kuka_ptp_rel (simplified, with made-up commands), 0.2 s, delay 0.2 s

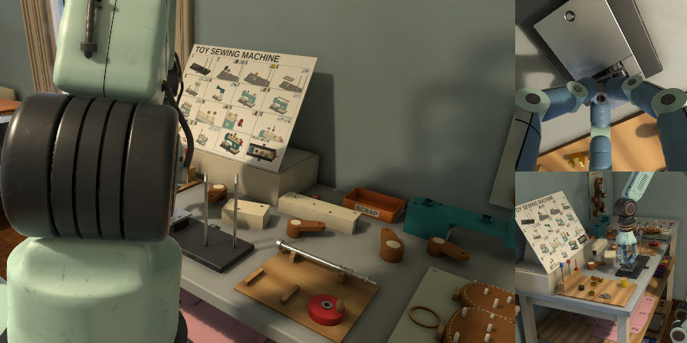R joints -44 32 109 -9 35 -68, 315 328 59, -2 -1 -100, -49 87 0, 9, tips 0 -12 147, 10 7 146, -12 6 147. Torso joints 271. Base. Camera -208 -283 435, 76 53 -37, 58 -81 5

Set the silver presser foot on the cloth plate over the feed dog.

PTP_REL {A1 -0.01, A2 0.26, A3 0.06, A4 -0.08, A5 -0.30, A6 0.11}
GRIP(0.0)
SET_index({index_x 1.7, index_y -0.4, index_z 0.4})
